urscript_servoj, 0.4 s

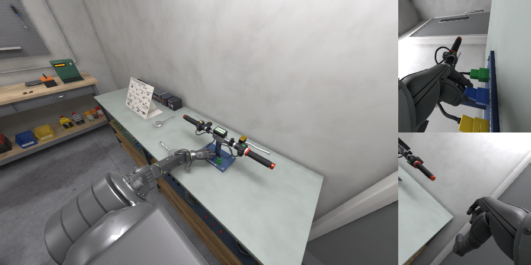R joints 5 75 -62 135 -57 -50 109, 388 -213 159, 62 17 -77, 74 19 64, 31, tips 12 9 91, 13 69 91, 5 36 62, -8 34 55, -18 32 50. L joints 14 39 -17 51 -25 51 15, 564 372 56, 88 -9 -47, -21 81 -54, 7, tips 2 -31 103, 25 -48 107, 6 -52 106, -8 -37 47, -18 -35 43. Torso joints 871. Base. Head 43 40. Camera 110 55 692, 56 53 -64, 69 -73 0
servoj([0.0885, 1.3130, -1.0809, 2.3555, -0.9896, -0.8684, 1.9088]) # right
rq_move(155) # right
set_thumb([0.012, 0.009, 0.091]) # right
set_index([0.013, 0.069, 0.091]) # right
set_middle([0.005, 0.036, 0.062]) # right
set_ring([-0.008, 0.034, 0.055]) # right
set_little([-0.018, 0.032, 0.050]) # right
servoj([0.2400, 0.6791, -0.3050, 0.8953, -0.4315, 0.8970, 0.2574]) # left
rq_move(233) # left
set_thumb([0.002, -0.031, 0.103]) # left
set_index([0.025, -0.048, 0.107]) # left
set_middle([0.006, -0.052, 0.106]) # left
set_ring([-0.008, -0.037, 0.047]) # left
set_little([-0.018, -0.035, 0.043]) # left
set_torso([0.871])
set_base([0.000, 0.000, 0.0000])
set_head([0.7580, 0.6952])

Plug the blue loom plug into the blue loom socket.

servoj([0.0863, 1.3170, -1.0811, 2.3585, -0.9933, -0.8705, 1.9126]) # right
rq_move(156) # right
set_thumb([0.013, 0.009, 0.091]) # right
set_index([0.013, 0.070, 0.091]) # right
set_little([-0.018, 0.032, 0.049]) # right
servoj([0.2088, 0.7129, -0.3079, 0.9745, -0.4340, 0.8445, 0.2933]) # left
rq_move(255) # left
set_thumb([0.016, -0.060, 0.089]) # left
set_index([0.015, -0.028, 0.098]) # left
set_middle([0.004, -0.033, 0.098]) # left
set_ring([-0.009, -0.036, 0.047]) # left
set_base([0.000, 0.000, 0.0001])
